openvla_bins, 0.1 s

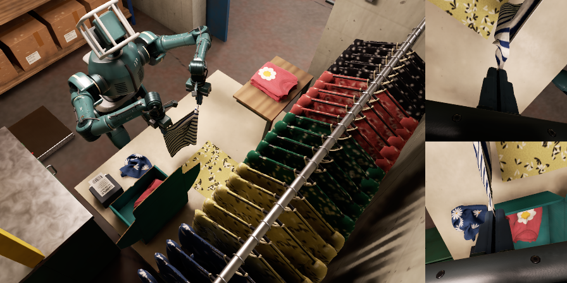R -222 -46 1426, 8 55 83, 75 52 -41, 2. L -64 -194 1524, 1 61 79, -93 -29 24, 2. Base. Camera 1501, 3 -54 -84

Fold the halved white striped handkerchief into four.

128 128 128 128 128 128 0 127 128 128 128 121 115 1 128 128 128
